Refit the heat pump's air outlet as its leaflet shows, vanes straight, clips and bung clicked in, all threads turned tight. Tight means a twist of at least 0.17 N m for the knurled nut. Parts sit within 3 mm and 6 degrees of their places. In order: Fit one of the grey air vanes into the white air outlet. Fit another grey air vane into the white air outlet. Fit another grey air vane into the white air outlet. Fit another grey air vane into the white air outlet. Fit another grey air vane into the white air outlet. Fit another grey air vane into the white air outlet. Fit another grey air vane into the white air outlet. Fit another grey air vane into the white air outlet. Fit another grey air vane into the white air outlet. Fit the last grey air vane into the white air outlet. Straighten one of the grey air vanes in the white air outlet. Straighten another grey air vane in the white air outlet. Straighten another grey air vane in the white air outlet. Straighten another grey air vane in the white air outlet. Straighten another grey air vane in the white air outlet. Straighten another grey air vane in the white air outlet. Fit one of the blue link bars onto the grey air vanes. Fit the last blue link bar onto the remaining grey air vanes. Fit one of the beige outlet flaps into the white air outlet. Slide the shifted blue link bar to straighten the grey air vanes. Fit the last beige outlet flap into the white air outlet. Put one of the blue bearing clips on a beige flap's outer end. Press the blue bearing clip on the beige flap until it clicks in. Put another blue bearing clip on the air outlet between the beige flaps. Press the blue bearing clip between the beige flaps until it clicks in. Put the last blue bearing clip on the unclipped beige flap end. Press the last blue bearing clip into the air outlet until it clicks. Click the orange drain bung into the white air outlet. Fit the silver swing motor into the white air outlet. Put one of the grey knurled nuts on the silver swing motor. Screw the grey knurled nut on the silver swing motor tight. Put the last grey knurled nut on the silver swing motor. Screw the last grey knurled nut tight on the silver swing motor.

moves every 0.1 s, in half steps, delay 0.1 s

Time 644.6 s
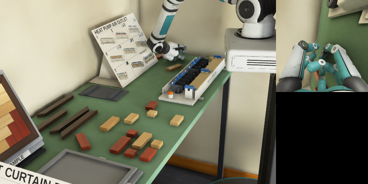C524 R555669754557547567429570511028t500473647i517494648m488483593r489515648l475492646e556555668

R501506497
hold
R500500496
R499500494
hold
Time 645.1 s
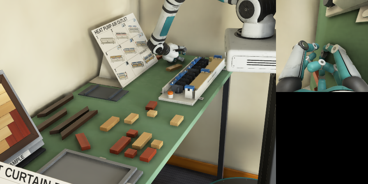C524 R555670754557547567429570511028t500473647i517494648m488483593r489514648l475492646e555556668

hold
R501498497
hold
hold
hold
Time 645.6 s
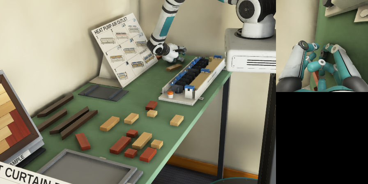C524 R555671753557547567429570511028t500473647i517494648m488483593r489514648l475492646e555556668

Ri504499500r497504500
hold
Ri504499500
Ri504499500r498503500
hold
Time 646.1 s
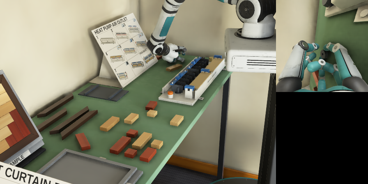C524 R555671753557547567429570511031t500473647i520493648m488483593r486518648l475492646e555556668

Ri502500499r500501499
hold
hold
Rr500501500
Ri501500500
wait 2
R501492497
R502486499
R502474499497506506500
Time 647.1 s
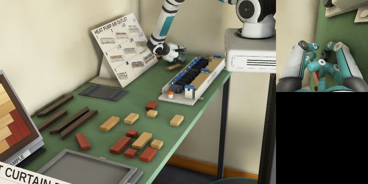C524 R555670753557547567429570511032t500473647i523493647m488483593r486520647l475492647e555556668

R503468501491512517500
R506470503483520530500
R509476504475526541500
R509478504469530552500
R510480506467534555500
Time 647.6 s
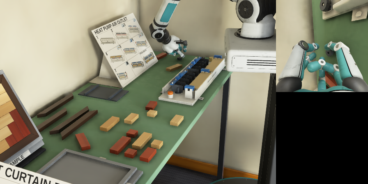C524 R556664754552570549416552515032t500473647i523493647m488483593r486520647l475492647e561545668

R510480506467536555500
R510482506467534555500
R509482504468532554500
R509484504471530551500
R508486502475526541500
